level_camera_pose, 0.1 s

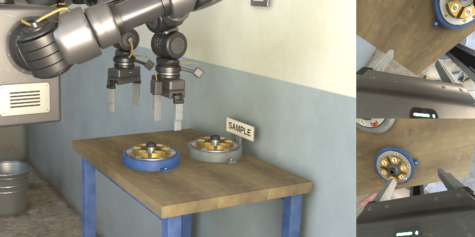R -21 357 1569, -1 100 1, 47 1 -88, 110. L -160 368 1826, 0 100 0, -53 0 -85, 110. Base. Camera 500, 1 22 98, 100 -3 0
R495589642499600501547501412110 L460592707500600500447500415110 B500500500

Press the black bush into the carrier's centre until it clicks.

R497588639500600500547500412110
